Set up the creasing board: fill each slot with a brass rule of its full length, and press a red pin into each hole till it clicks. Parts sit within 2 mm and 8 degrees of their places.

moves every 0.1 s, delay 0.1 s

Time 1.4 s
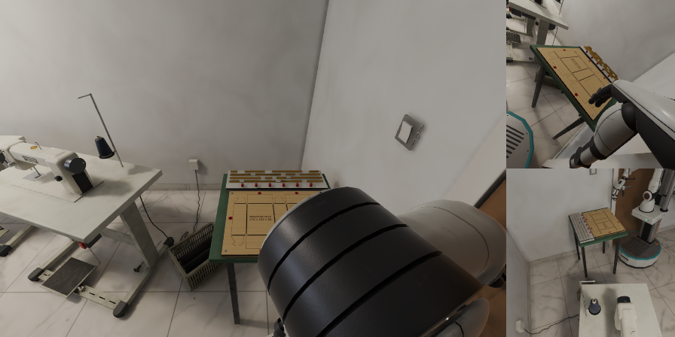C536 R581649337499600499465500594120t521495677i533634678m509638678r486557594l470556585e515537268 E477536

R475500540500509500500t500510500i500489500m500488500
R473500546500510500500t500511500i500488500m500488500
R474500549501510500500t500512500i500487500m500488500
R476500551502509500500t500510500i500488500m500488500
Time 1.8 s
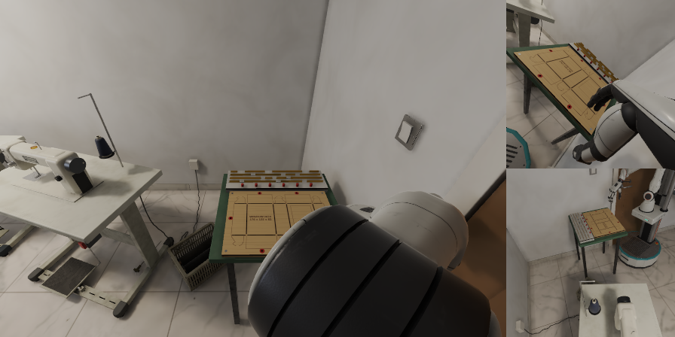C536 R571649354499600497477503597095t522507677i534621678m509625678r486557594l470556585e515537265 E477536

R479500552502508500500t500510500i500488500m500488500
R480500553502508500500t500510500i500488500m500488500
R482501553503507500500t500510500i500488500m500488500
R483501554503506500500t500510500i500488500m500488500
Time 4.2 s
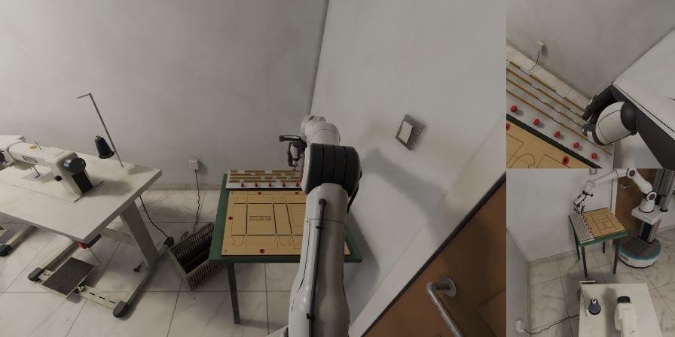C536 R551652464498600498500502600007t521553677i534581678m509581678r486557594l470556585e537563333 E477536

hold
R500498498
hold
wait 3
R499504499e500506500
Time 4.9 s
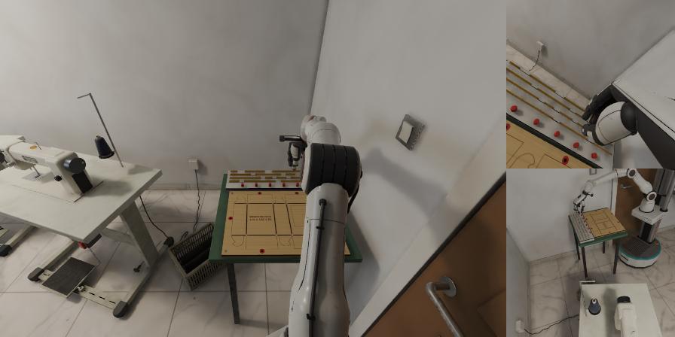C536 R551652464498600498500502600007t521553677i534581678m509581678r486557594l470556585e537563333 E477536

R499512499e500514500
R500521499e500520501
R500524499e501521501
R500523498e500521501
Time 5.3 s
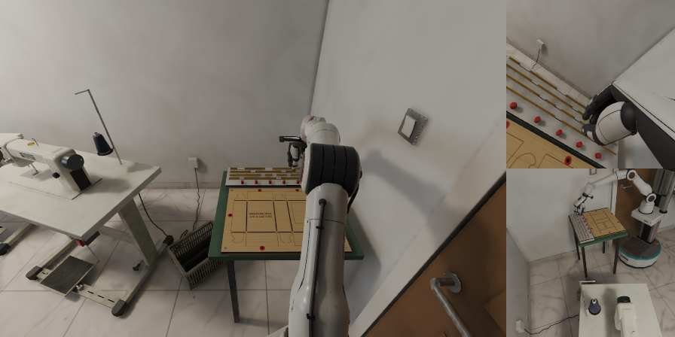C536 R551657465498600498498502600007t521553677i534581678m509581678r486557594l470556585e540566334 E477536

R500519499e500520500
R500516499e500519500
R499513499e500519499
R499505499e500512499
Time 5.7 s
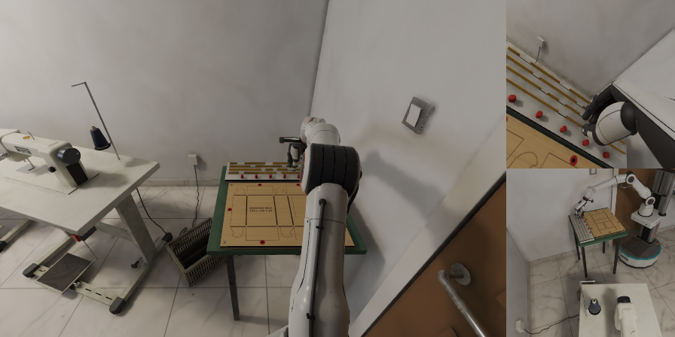C536 R553653465498600498500502600007t521553677i534581678m509581678r486557594l470556585e539563334 E477536

hold
hold
hold
hold
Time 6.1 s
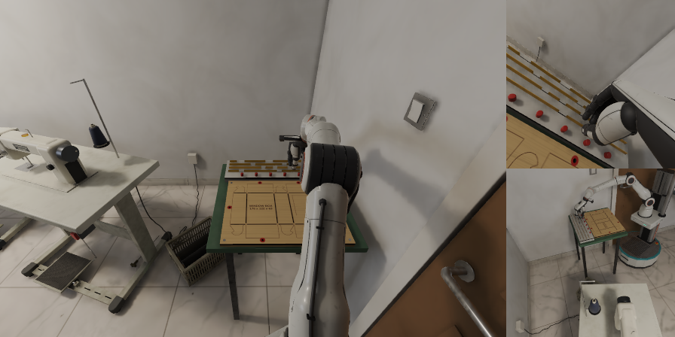C536 R549649463498600498500502600007t521553677i534581678m509581678r486557594l470556585e536559332 E477536

hold
R500501498
R500504498
R500505499
R500505499
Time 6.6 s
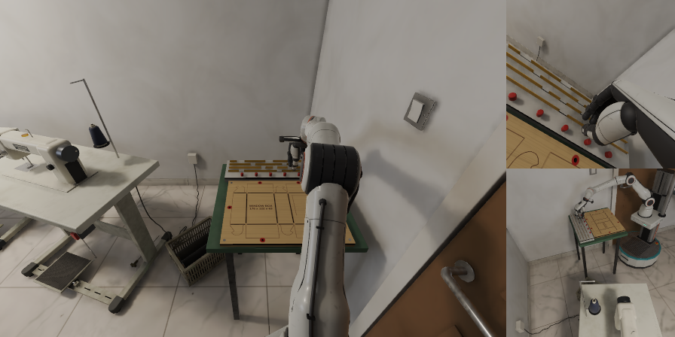C536 R549650463498600498500502600007t521553677i534581678m509581678r486557594l470556585e536560332 E477536

R500504499
R500504498
R500504498
R500503499
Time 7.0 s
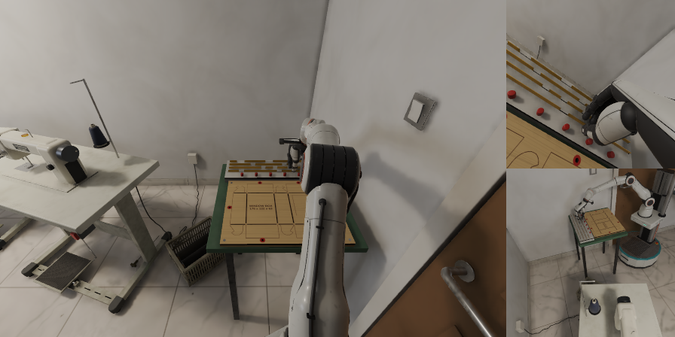C536 R549653462498600498500502600007t521553677i534581678m509581678r486557594l470556585e536560332 E477536

R500502500
R500502499
R499502499
R499502499
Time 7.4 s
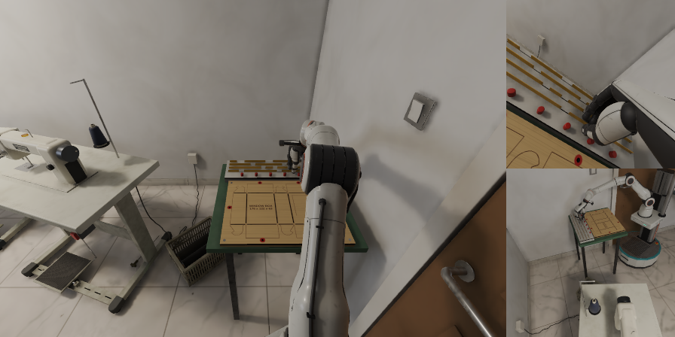C536 R549654462498600498500502600007t521553677i534581678m509581678r486557594l470556585e536560333 E477536

R500502499
R500503499
R500499499
hold
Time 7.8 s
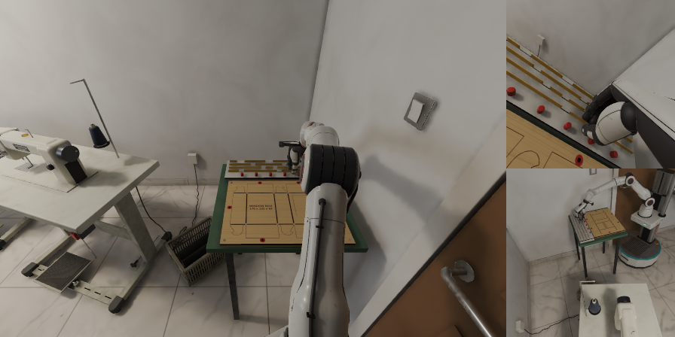C536 R549655463499600498500502600006t521552677i534581678m509579677r486557594l470556585e536560333 E477536

Rm501502500
hold
Rm501502501
Rm500502501
hold
R499500499m500502501
R499501499
hold
R500501499m500503501
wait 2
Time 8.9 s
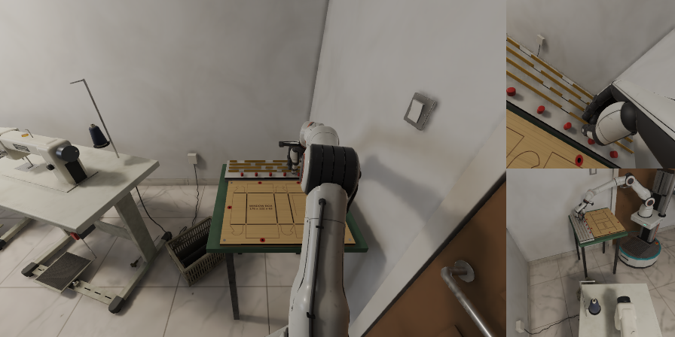C536 R549655463499600498500502600007t521552677i534581678m509580677r486557594l470556585e536560333 E477536

Rt500505500i500496500m500497501
Ri500495500
Rt500505500i500495500m500496500
Rt500502499i500499499m500499499
Rt501508497i499497498m500496498r500501497l500500498
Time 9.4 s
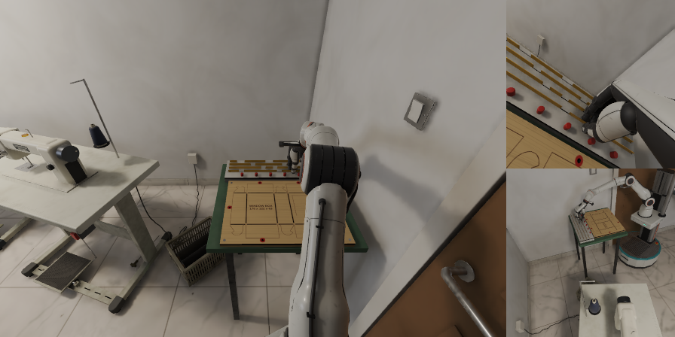C536 R549655463499600498500502600000t521556677i534577678m509577678r486557594l470556585e536561333 E477536

Rt501515494i498493497m499493496r500500496l500500496
Rt502518494i498491497m499491496r500500496l501500496
Rt502516494r500500496l501501496
R500498498r500500496l501501496
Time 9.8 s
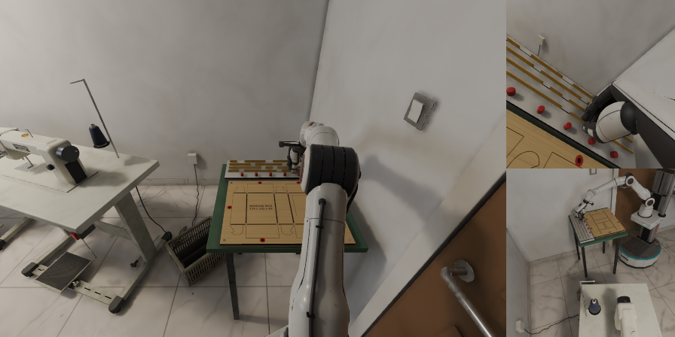C536 R549655463498600498500502600000t521558676i534576678m509576677r486557589l470556580e536561333 E477536

R500494498r500501496
R499487498r500501496l500501497
R500477499r500501496l500501497
R500475497
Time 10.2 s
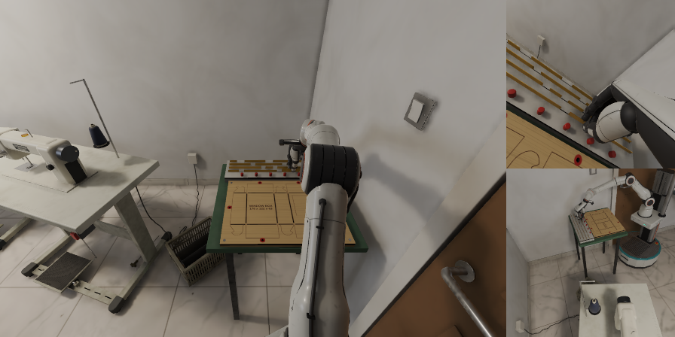C536 R549650462498600498500502600000t522558676i534576678m509576678r486558584l470558576e536559332 E477536

R501481491r500501496l500501497
R501488482
R503493470500500499500
R505497460500500498500r499502499l500501499
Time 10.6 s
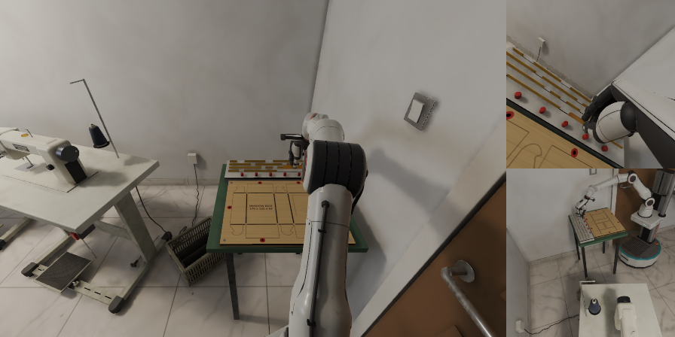C536 R550645455499600498500502600000t522558676i534576678m509576678r486558580l469559573e535553324 E477536

R506499454500500498500
R505501452500500498500
R505504454500500498500
R504507460
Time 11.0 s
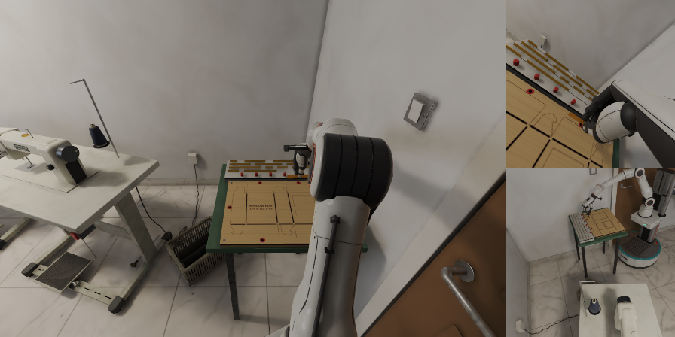C536 R553645435502600500500500600000t522558676i534576678m509576678r486560580l469560573e533542308 E477536

R503510474499500499500
R502512485
R501511494
R501508498
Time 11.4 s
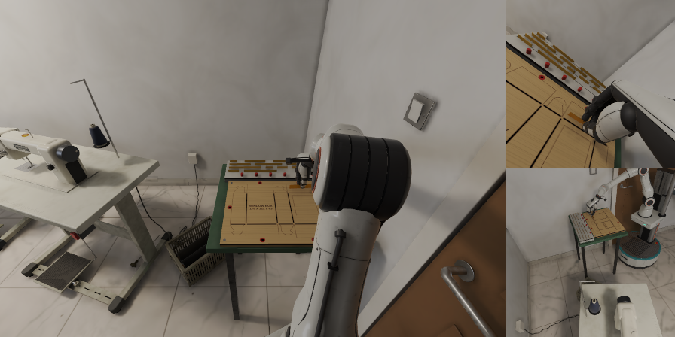C536 R554650428503600500500500600000t521558676i534576678m509576678r486560580l469560573e532540304 E477536

R500505500
R499503499
R499501499
hold
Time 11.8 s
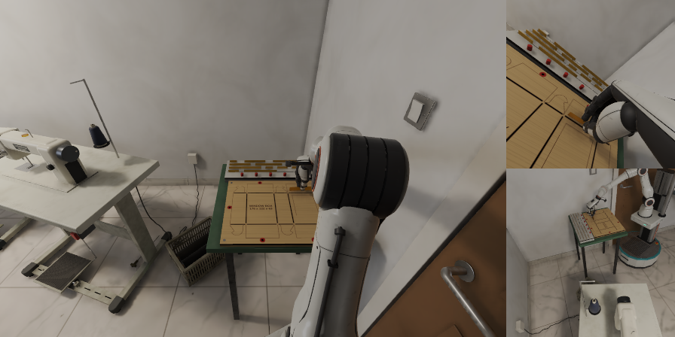C536 R554652428503600499500501600000t521558676i534576678m509576678r486560580l469560573e532541305 E477536

hold
R500500499
R500502500499499500500
R500504500
R500504500499500500500
R500503499
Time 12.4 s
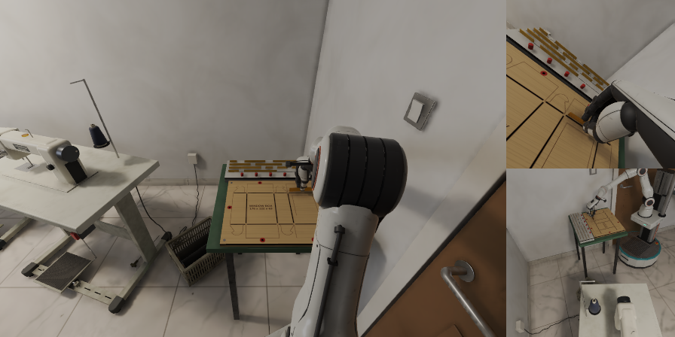C536 R554653428503600498499502600000t521558676i534576678m509576678r486560580l469560573e533541306 E477536

R500502499t501515495r500501499
hold
R500500498
R499500497
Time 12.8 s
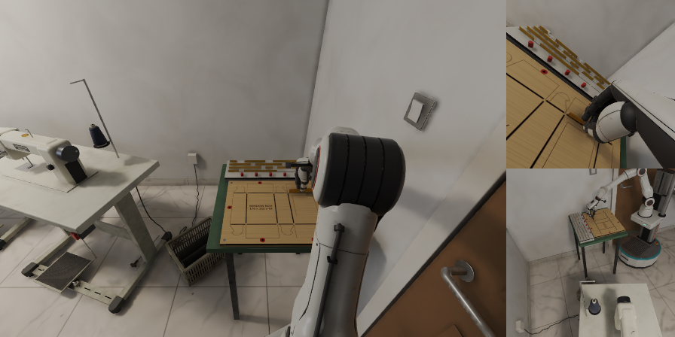C536 R554655428503600498499502600000t521558676i534576678m509576678r486561579l469560572e533542307 E477536

R499500498
R499501499500500501500
R500502500500500503500
R501503500500499503500
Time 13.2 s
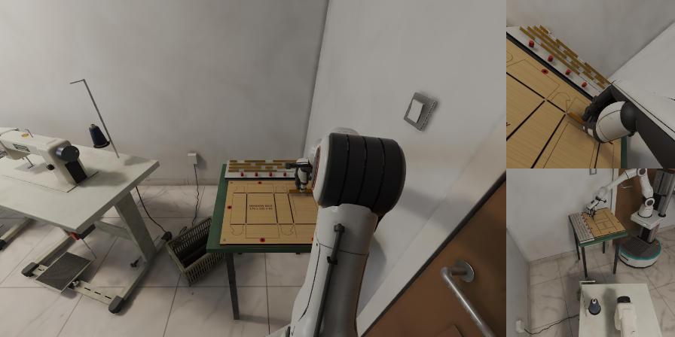C536 R553655427502600498500502600000t521558676i534576678m509576678r486561579l469560572e533542307 E477536

R502503500500500503500
R501503499
R501504499500500501500
R500503499
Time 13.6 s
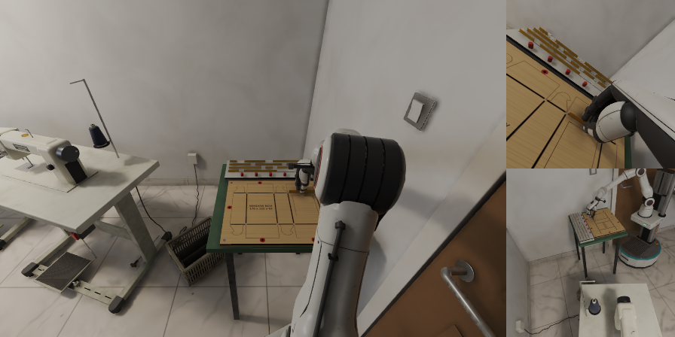C536 R554657427498600497499503600000t521558676i534576678m509576678r486561579l469560572e534543308 E477536

R500501499
hold
hold
Rt501510497i499495498m500495498
Rt500502499i500499499m500499499
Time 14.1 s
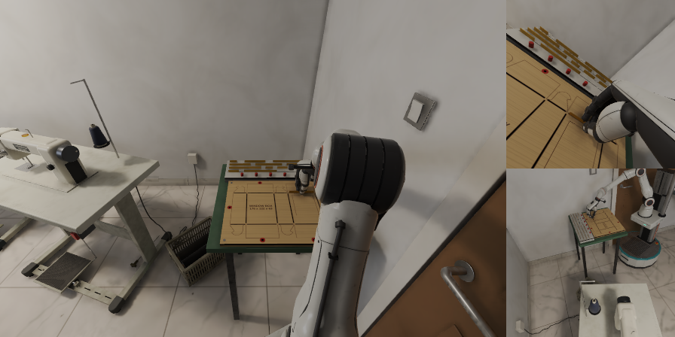C536 R554658428498600497499503600000t521558676i534576678m509576678r486561579l469560572e535543309 E477536

Rt500499500i500501500m500501500
Rt500499500i500501500m500502500
Rt500498500i500502500m500502500
Ri500503500m500502500
Rm500502500
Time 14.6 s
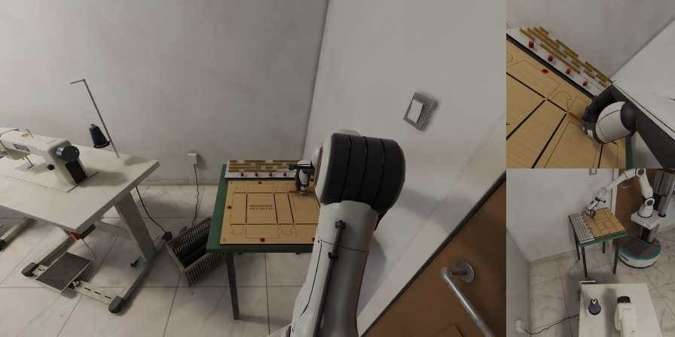C536 R554658428498600497499503600001t521556676i534578677m509578677r486561579l469560572e535543309 E477536

Rt500498500
R500500499i500502501
R500497499m500502501
R500492499
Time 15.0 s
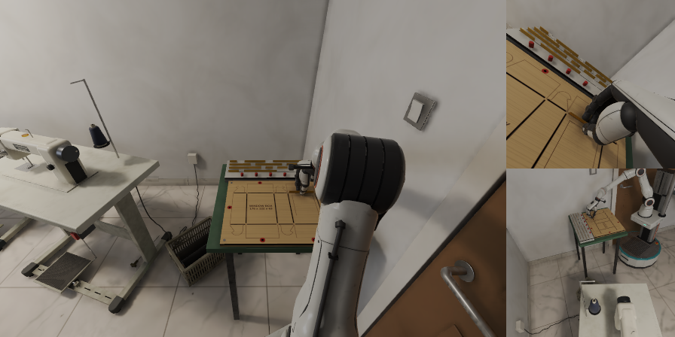C536 R554658427498600497499503600003t521555676i534579677m509579677r486561579l469560572e535543309 E477536

R500486499m500501500r500499502l500499502
R499481501t500499500r500499505l501497504
R499480506r500498505l501497508
R498482515r500498509l501499504
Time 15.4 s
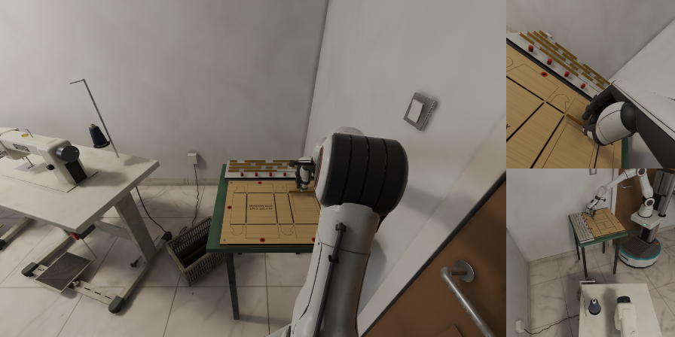C536 R554652428498600497499502600006t521553676i534581678m509581678r486559583l469558576e534542307 E477536

R498487529t500499501l500500502
R497491541r500501505l500500502
R496496549r500500503
R495498552501501500500r500500503l501500502
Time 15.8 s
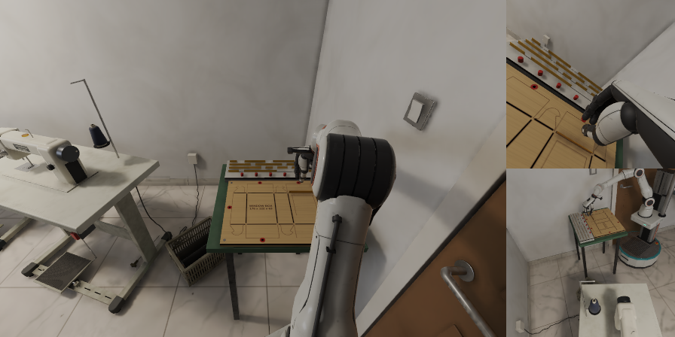C536 R553647443498600496499504600007t521552677i534581678m509581678r486558591l469557580e535549319 E477536

R496499554l501500502
R496499552r500499501l501500502
R496498548r500499501l500500502
R496499542l500499502
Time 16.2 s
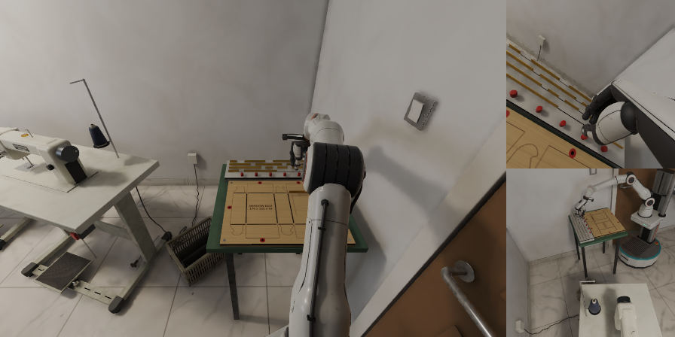C536 R551647466498600496500504600007t521552677i534581678m509581678r486557594l470557583e537565337 E477536

R497503529
R498508516
R500511507
R500513502
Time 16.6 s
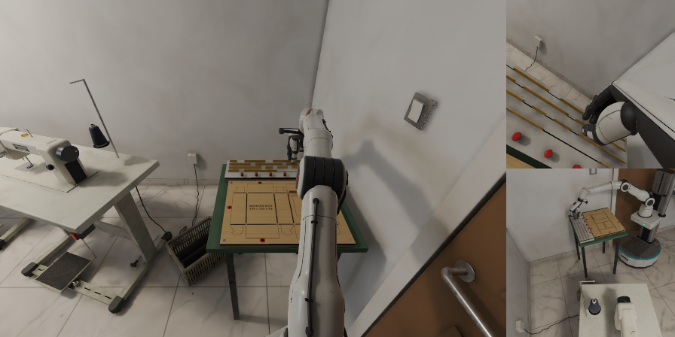C536 R550650477498600496500504600007t521552677i534581678m509581678r486557594l469556584e537576344 E477536

R500513499
R500510499
R500507499
R500504499m500501501
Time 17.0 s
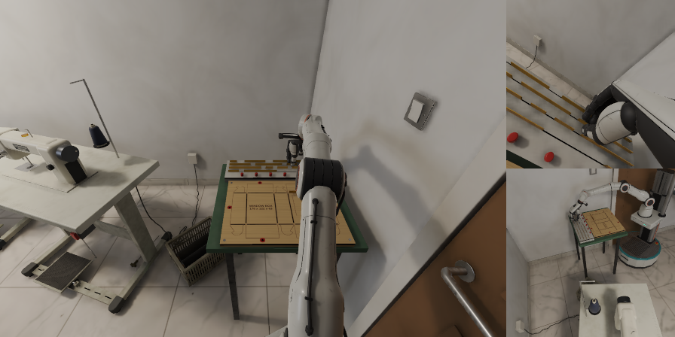C536 R550655477498600497500503600007t521552677i534581678m509580677r486557594l469556584e537576345 E477536

R499504498
Rm500503502
Rm500504502
hold
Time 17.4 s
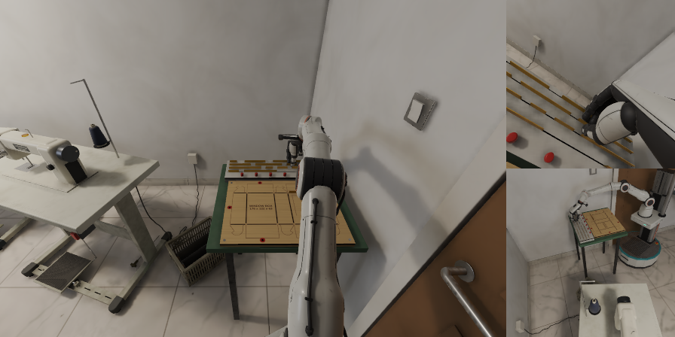C536 R550655478498600498500502600006t521552677i534581678m509578677r486557594l469556584e537575345 E477536

Rt501505500i500496500m500499502
Rt501506500i500495500m500498501
Rt501506500i500494500m500497501
R500504499t501504499i500498500m500499500
Rt501510496i499496498m500496498r500501497l501500498
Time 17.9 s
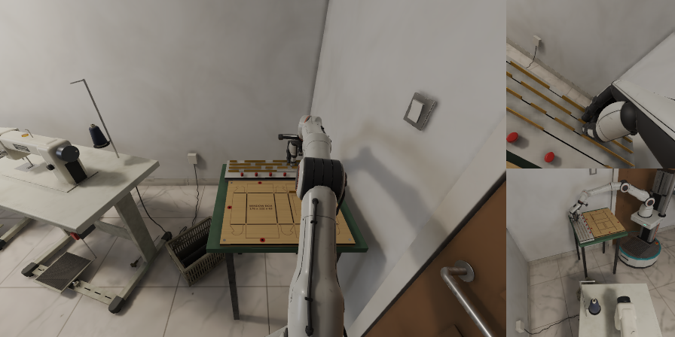C536 R550655478498600498500502600000t521555678i534577679m509577678r486557594l469556584e537576345 E477536

Rt502517494i498494497m500493496r500500496l501501496
Rt502520493i498492497m499492496r500500496
R500503498i498492497r500500496l501501496
R500501498m499492496r500500496l501501497
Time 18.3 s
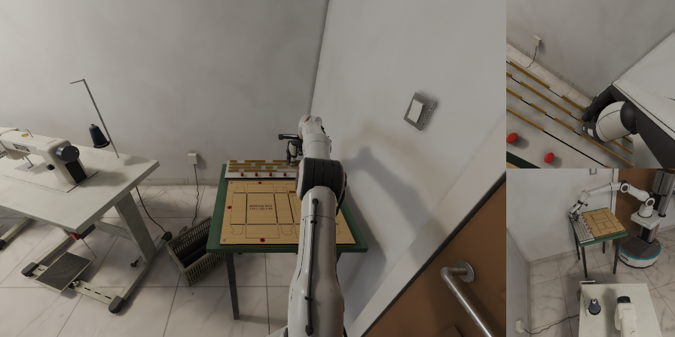C536 R550655478498600498500502600000t521557676i534576678m509576677r486557590l470556581e537576345 E477536

R500497498r500500496l501501497
R500491498r500501496l500501497
R500480498
R500474497i498491497r499501496l500501497
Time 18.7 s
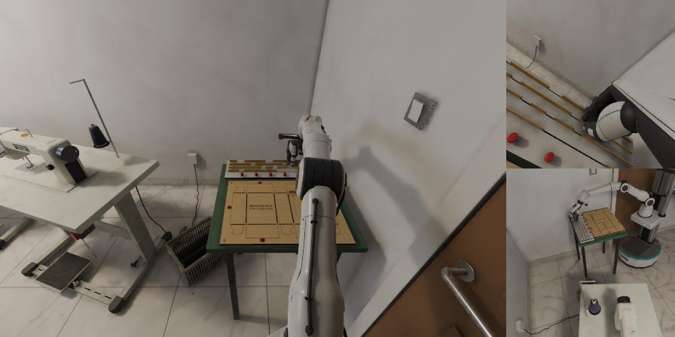C536 R550653477498600497500503600000t521558676i534576678m509576677r486558585l470558576e537575344 E477536

R498479492
R496488483500500499500r499501497l500501497
R493493472
R492496462500500499500r500502498
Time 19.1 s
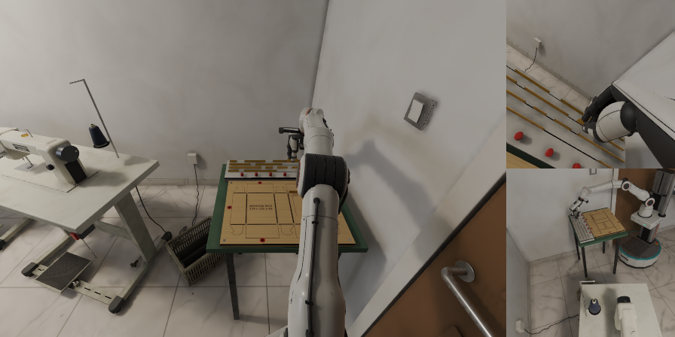C536 R549645473499600498500502600000t521558676i534576678m509576677r486558581l469559573e536565337 E477536

R490499454500500499500
R489500449500500499500
R488500446499500498500r499502499
R488500446
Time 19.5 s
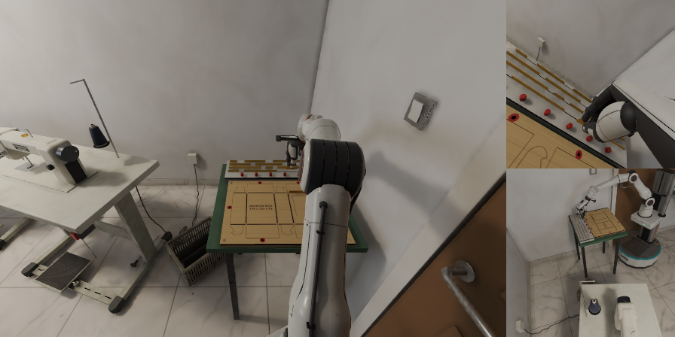C536 R545645452501600500500500600000t521558676i534576678m509576677r486560580l469559572e532548319 E477536

R488500447499499499500
R489500447499499499500
R489499447498500498500
R488499448
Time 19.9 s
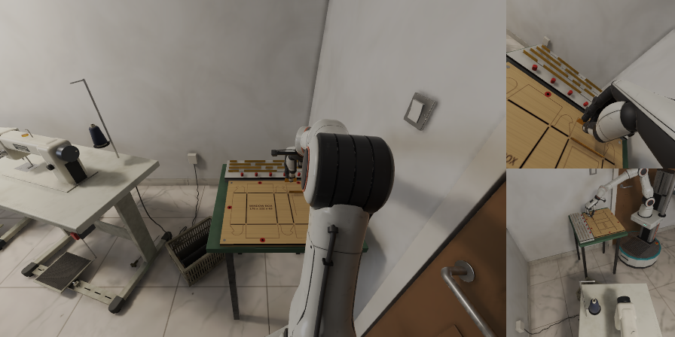C536 R541645432503600501500499600000t521558676i534576678m509576677r485561579l469559572e529540304 E477536

R488500447498500499500
R489500447499499499500
R489500448499499499500
R489500449498500499500
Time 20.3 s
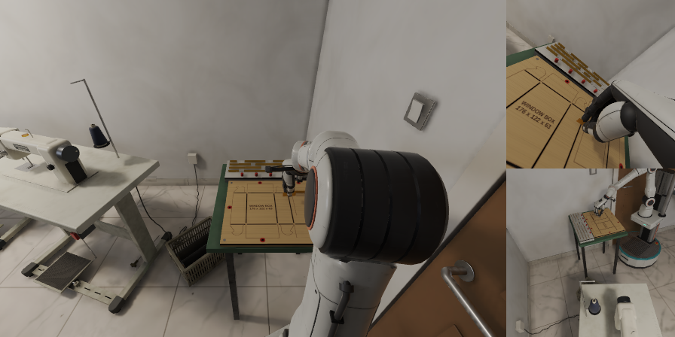C536 R536645409505600501500499600000t521558676i534576678m509576677r485561579l469559572e525534283 E477536

R489500451498500499500
R491500458498500499500
R494504470498500499500
R496508482
